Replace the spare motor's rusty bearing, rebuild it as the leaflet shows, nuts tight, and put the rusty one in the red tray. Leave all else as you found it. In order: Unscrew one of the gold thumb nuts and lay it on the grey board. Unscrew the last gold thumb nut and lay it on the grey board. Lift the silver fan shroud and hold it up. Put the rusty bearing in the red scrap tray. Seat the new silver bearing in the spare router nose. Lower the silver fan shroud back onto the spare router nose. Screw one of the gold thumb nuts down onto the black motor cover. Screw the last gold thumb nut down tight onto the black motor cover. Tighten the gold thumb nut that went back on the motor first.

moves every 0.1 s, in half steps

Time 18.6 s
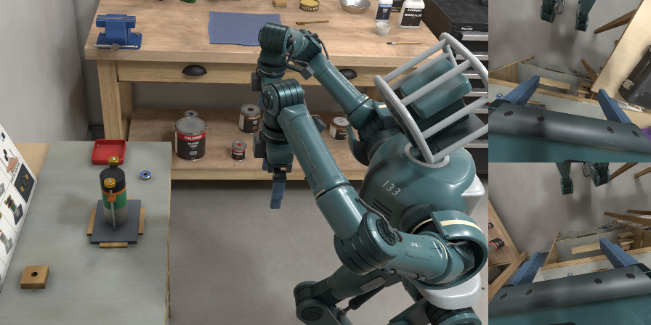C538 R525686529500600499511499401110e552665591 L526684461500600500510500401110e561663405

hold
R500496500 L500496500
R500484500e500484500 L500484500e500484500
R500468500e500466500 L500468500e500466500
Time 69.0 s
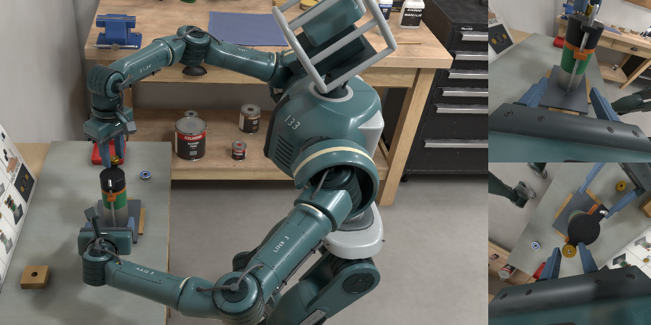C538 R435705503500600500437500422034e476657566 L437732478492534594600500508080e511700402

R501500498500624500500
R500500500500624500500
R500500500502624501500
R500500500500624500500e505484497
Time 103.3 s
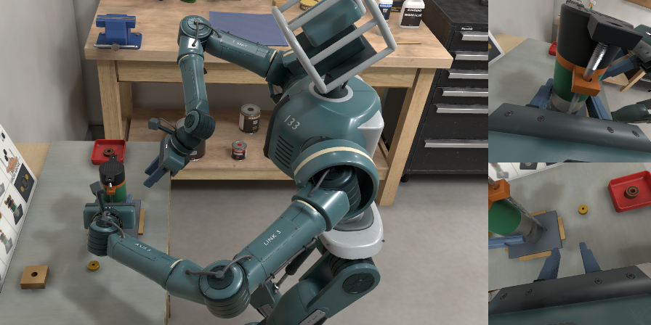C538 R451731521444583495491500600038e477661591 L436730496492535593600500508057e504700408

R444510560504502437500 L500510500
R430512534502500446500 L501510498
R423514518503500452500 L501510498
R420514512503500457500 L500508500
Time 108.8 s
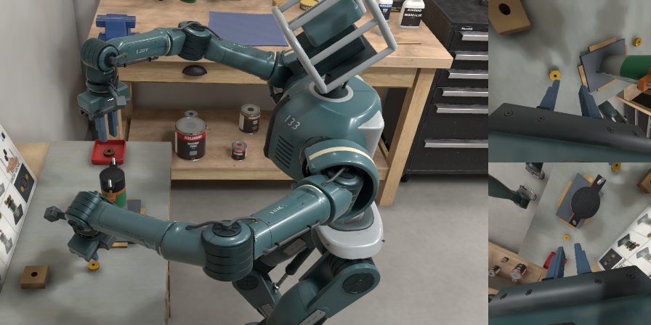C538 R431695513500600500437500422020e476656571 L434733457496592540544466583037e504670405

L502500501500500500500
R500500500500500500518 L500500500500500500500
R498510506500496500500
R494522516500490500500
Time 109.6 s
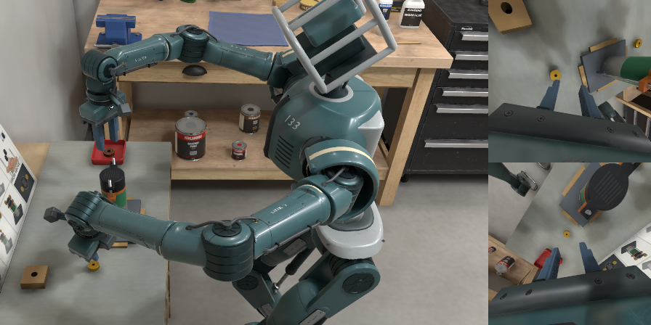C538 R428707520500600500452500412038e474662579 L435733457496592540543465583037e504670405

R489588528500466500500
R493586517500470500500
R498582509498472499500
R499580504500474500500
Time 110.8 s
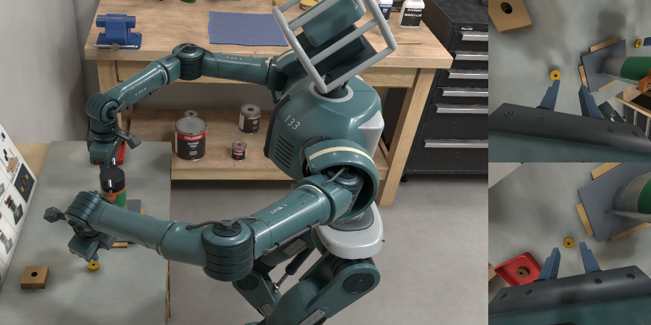C538 R426736525500600500486500401038e473677583 L435733457496592540543465583037e504670405

R502522501
R500532503
R500534500
R500530500
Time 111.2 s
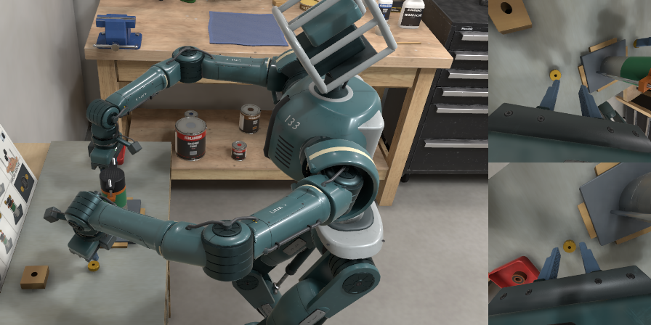C538 R426742525500600500486500401038e473680583 L435733457496592540543465583037e504670405

R500526500
R502518501
hold
R500502500
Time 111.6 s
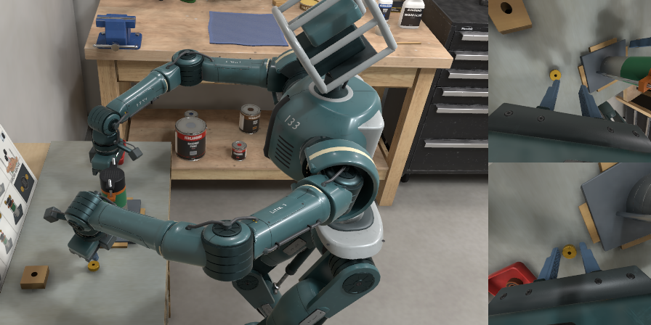C538 R426746525500600500486500401038e473682583 L435733457496592540543465583037e504670405

R500500500500500500483
hold
hold
hold
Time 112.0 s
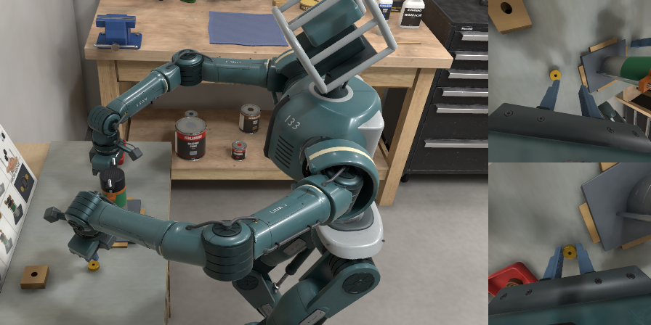C538 R426746525500600500486500401025e473682583 L435733457496592540543465583037e504670405

hold
R498500499500500500495
hold
R500500500
hold
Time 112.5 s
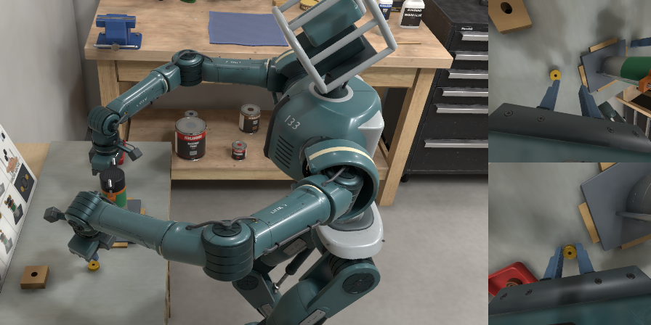C538 R426746525500600500486500401025e473682583 L435733457496592540543465583037e504670405

hold
hold
R500480500 L495506496485482492500
R500458500 L488512492471464485500
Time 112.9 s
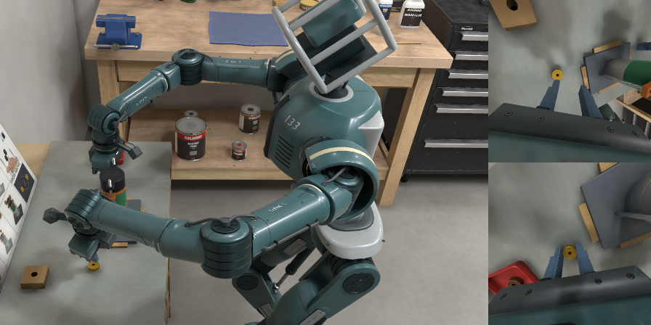C538 R426743525500600500486500401025e473681583 L434734457496594534535470588037e503669405

R500432500 L484512491462452483500
R500416500 L485512490461448484500
R500396500500498500500 L486510488461450490500
R500388500500496500500 L488510489466456494500
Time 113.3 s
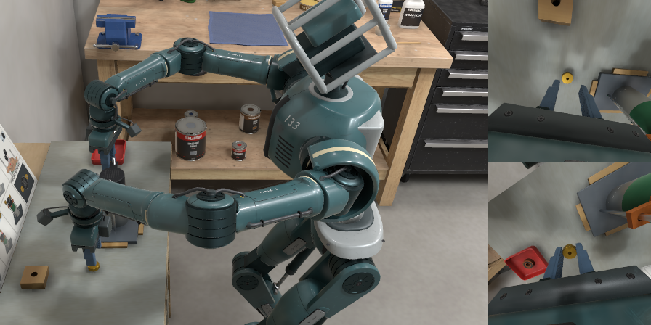C538 R426725525500600500487500401025e473673584 L431736455499600506500494600037e496663416

R501384498500496500500 L492506493479472497500
R504386493
R510390477500496500500
R517402456500494500500
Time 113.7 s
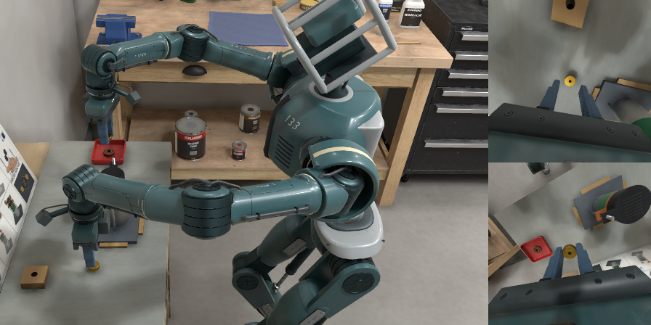C538 R427701522500600499490499401025e475662580 L430737454500600500491500600037e494662419

R528436429501494498500
R534470410501494498500
R533496417500494500500
R524508439499496502500
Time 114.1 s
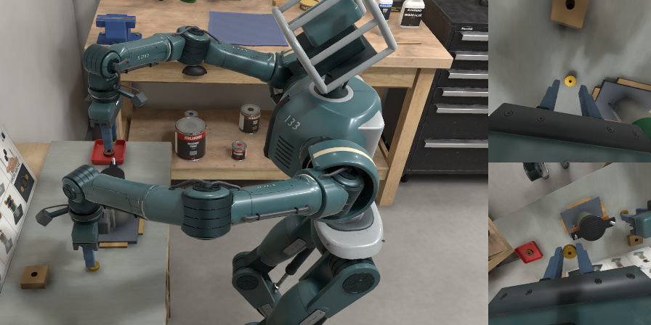C538 R434696506500600500494500400025e476657567 L430737454499600500491500600037e494662419

R512520468
R503528487
R500522497
hold
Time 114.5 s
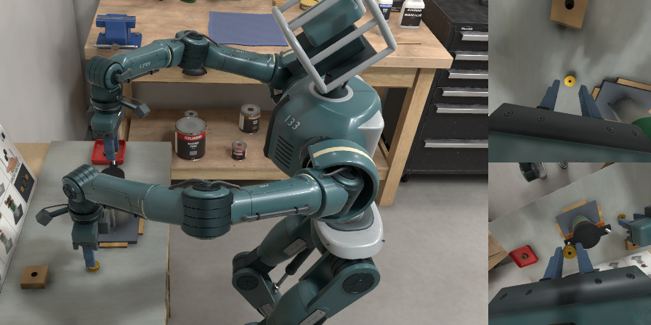C538 R435700503500600500494500400025e475659565 L430737454499600500491500600037e494662419

hold
hold
hold
hold
L499502502
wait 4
R500502503
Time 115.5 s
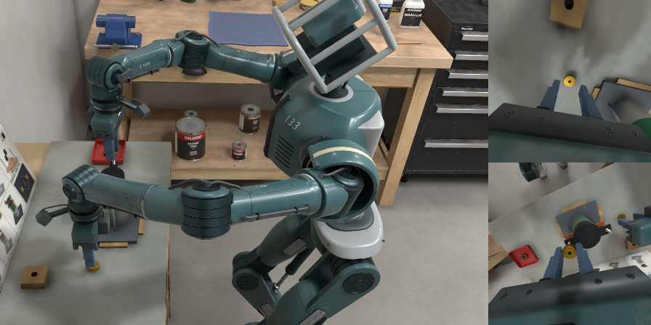C538 R435700503500600500494500400025e475659565 L430737454499600500491500600037e494662420

R500506503
R502510501
R500512500
R500512500
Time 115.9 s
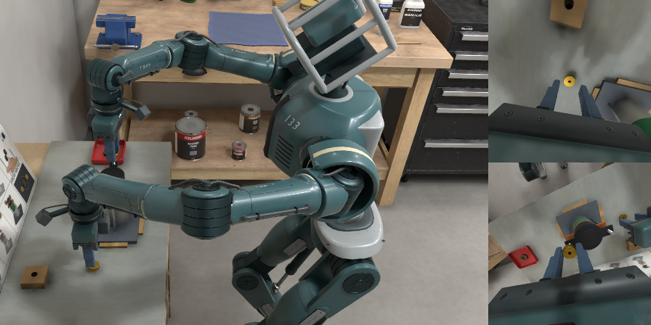C538 R435702503500600500494500400025e475660566 L430737454499600500491500600037e494662420

R500512500
R499512502
R500512500
R500512500
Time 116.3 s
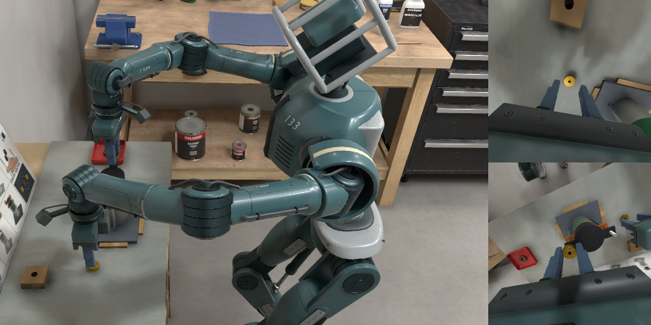C538 R435704503500600500494500400025e475661566 L430737454499600500491500600037e494662420

R500512500
R499510502
R499510502
R500500500
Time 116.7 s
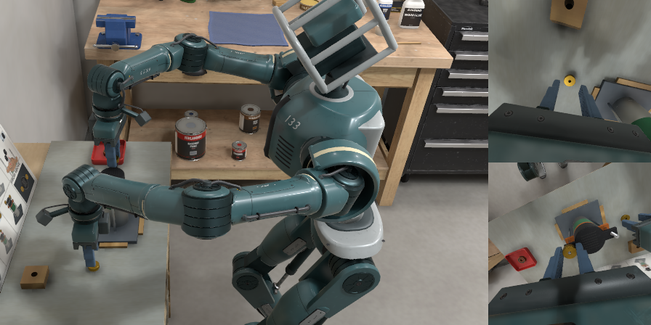C538 R435705503500600499494499400025e474662566 L430737454499600500491500600037e494662420

R499500502
hold
hold
hold
hold
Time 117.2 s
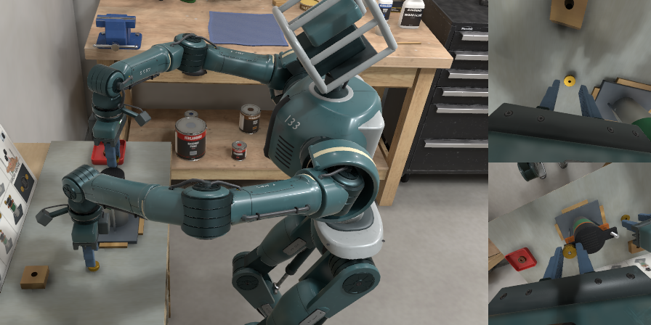C538 R435705503500600499494499400025e474662566 L430737454499600500491500600037e494662420

R499502502502546501500
R499502502502594501500
R499502502501616498500
R499502502501618498500
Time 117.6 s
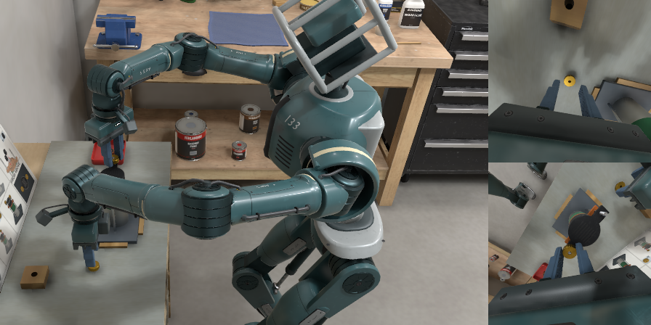C538 R435705503500600499437500422025e475661566 L430737454499600500491500600037e494662420

R499502502502620501500
R499502502502620501500
R499502502500620500500
R500502503500618500500
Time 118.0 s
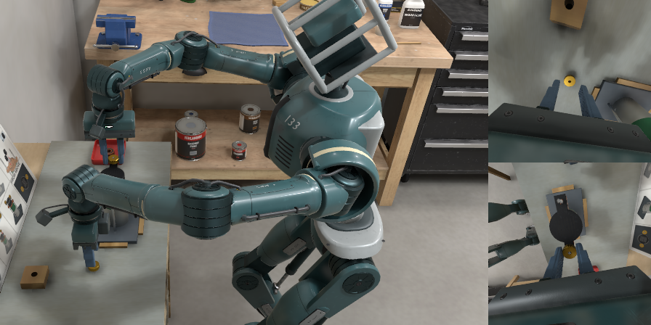C538 R435705503500600499400500496025e475660566 L430737454499600500491500600037e494662420

R500502503503618500500
R500502503503618500500
R500502503501618498500
R500502503500618500500
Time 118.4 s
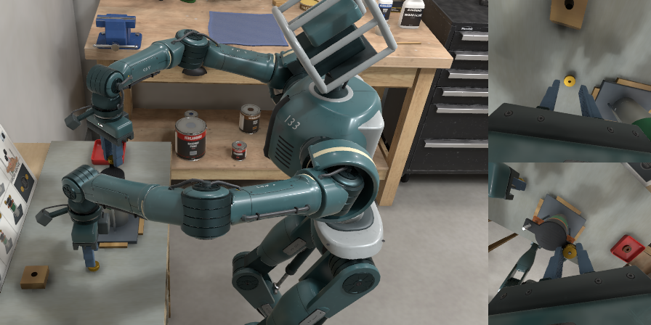C538 R435705503500600500430501572025e475659566 L430737454499600500491500600037e494662420

R500502503502618501500
R502502501503618500500
R502502501501618498500
R502502501501618498500
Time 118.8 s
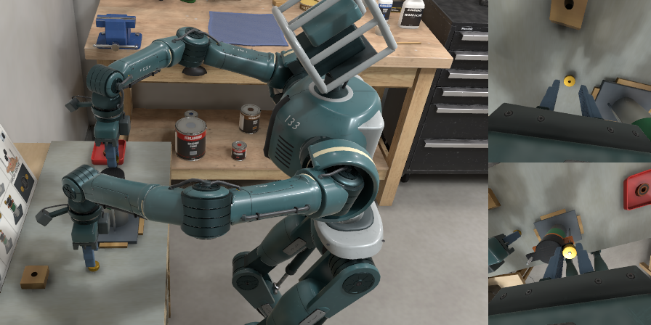C538 R435705503500600499497501600025e476658566 L430737454499600500491500600037e494662420

R502502501503618500500
R502502501503618500500e505484497
R502502501502618501500
R502502501500618500500
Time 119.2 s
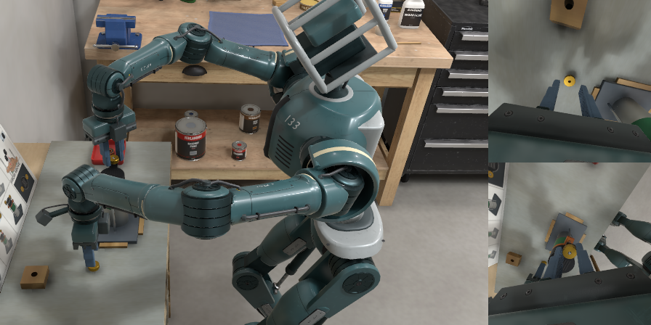C538 R435705503499600500579501561025e476655566 L430737454499600500491500600037e494662420

R502502501501618498500
R500502500501618498500
R500502500501618498500
R500502500500610500500
